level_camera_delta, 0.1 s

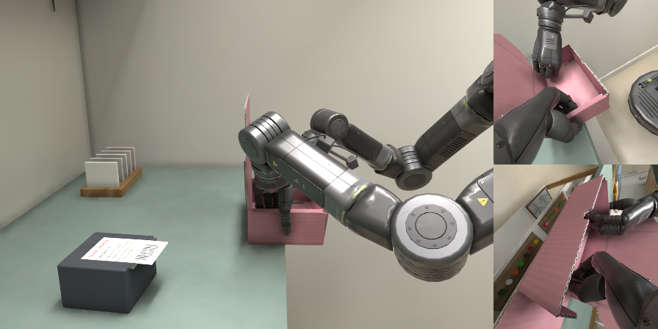R 59 372 1003, -56 76 33, -38 13 -92, 0, tips 14 41 124, 20 54 126, 1 51 124, -12 49 120, -28 51 109. L 77 364 807, 13 98 -12, -5 -12 -99, 9, tips 16 -39 122, 20 -62 125, 4 -63 125, -12 -64 120, -28 -61 109. Base. Camera 1200, 0 28 96, 100 1 0

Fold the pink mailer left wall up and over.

R500503500500500499500t505537478i499476488m503489494r500499499l500500500 L500498502500500500491t505468482i500522491m501513494r500502499l500500500
